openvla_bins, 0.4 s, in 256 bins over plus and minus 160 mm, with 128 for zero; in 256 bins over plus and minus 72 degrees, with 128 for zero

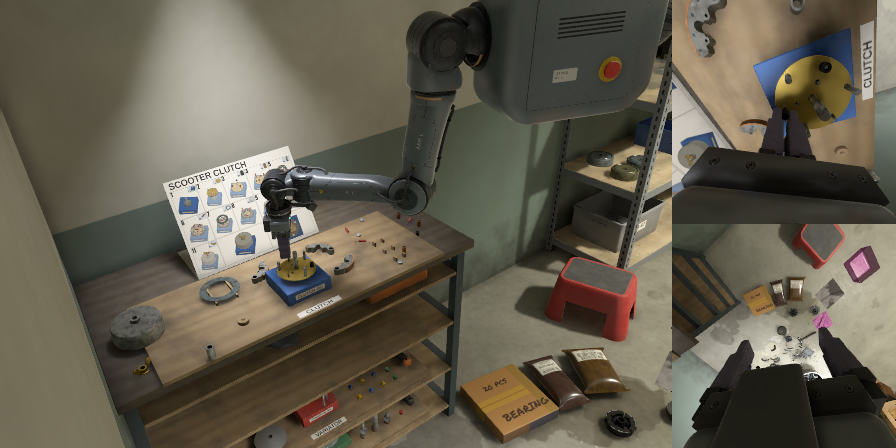R 850 -415 1664, 7 86 50, 98 -16 15, 94. L -141 79 1463, 7 86 50, 5 50 -87, 9. Base. Camera 899, -7 -86 -50

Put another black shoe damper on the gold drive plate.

128 128 128 128 128 128 255 129 134 131 128 128 128 21 128 128 128
